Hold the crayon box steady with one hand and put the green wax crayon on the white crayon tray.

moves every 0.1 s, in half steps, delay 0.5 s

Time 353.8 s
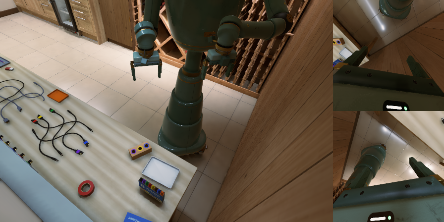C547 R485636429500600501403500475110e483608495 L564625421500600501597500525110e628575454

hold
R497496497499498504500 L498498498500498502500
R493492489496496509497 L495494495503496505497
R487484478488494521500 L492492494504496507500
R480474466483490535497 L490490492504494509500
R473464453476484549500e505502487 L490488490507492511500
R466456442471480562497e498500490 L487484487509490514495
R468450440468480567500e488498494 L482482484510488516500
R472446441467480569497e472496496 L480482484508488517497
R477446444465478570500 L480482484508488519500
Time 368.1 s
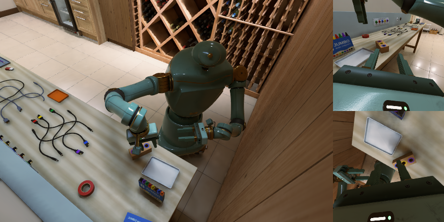C547 R494666349518598509404520479044e450645400 L526680376401510493496522598050e621713424

R502506454493466506500 L516508455514506491500
R502506454494464508500 L515508460512506491500
R502506454492466508500 L515506466511506493500
R500504455491466506500 L510506473507504494500
R500504455491466506500 L508504480505502495500
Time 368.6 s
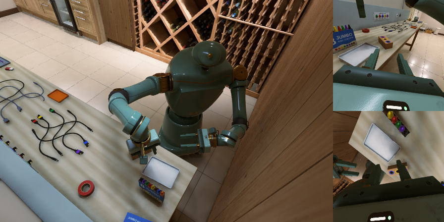C547 R494668340513599508412515455044e457641396 L529682367401517499501512599050e622706419

R502506456491466506500 L504502489
R503506458493470506500
R501504469495476503500
R501500479495484503500
R500500490497492503500
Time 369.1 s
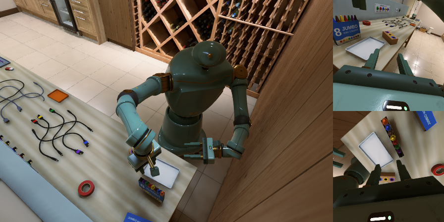C547 R494670328505600505430507429044e469638390 L533684357403523507507501600050e619695413

hold
hold
hold
hold
hold
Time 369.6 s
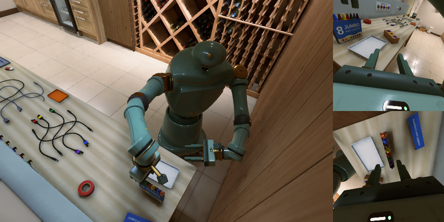C547 R494671318501600501449501414044e480637386 L534684355403524508508500600050e618693412

L500498502
hold
L501498504
hold
L500498502
hold
R500506500500498500500
R500524498
R500544498500498500495
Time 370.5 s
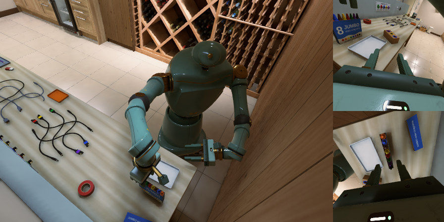C547 R494671318500600500449500414044e480637386 L534684356403524507508500600050e619693412

R500558498
R500558498498498500495
R500548500498498500495
R500532502
R500514502
hold
